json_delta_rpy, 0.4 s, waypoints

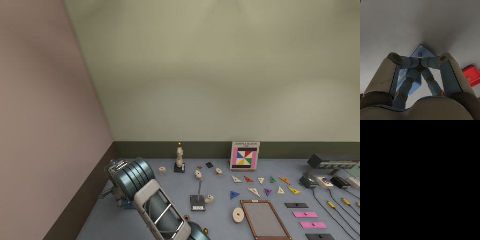R 367 544 92, 0 0 -100, 100 0 0, 15, tips 0 -17 156, 17 0 156, 0 17 156, -17 0 156. Base. Camera 30 176 867, 85 11 -51, 13 -99 0

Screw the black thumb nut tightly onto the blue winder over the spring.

{"arm": {"position": {"x": 0.1, "y": -0.8, "z": 0.8}, "rotation": {"roll": -0.1, "pitch": -0.1, "yaw": -50.8}, "grip": 0.00, "thumb": {"thumb_x": 0.0, "thumb_y": 26.7, "thumb_z": -17.9}, "index": {"index_x": -40.0, "index_y": 0.0, "index_z": -33.0}, "middle": {"middle_x": 0.0, "middle_y": -40.7, "middle_z": -32.9}, "ring": {"ring_x": 40.8, "ring_y": 0.0, "ring_z": -32.9}}}
